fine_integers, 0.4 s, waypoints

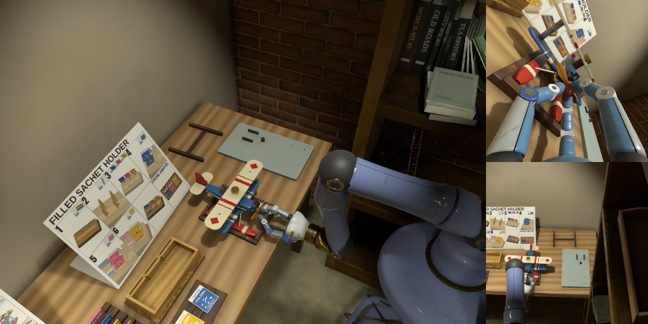R 574 156 70, 97 22 -1, 20 -84 50, 11, tips 0 -12 146, 14 7 146, -10 6 146. Base. Camera 121 685 1075, 48 -48 -74, -74 -67 -5
57367,15551,7016,19472,7613,20563,1077,0,-1224,14588,1386,739,14621,-1042,637,14586,0,0,0

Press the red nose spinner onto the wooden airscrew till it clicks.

58179,15722,7029,19474,7615,20556,56,50,100,13867,-580,-389,13340,704,-167,13499,-13,-4,0
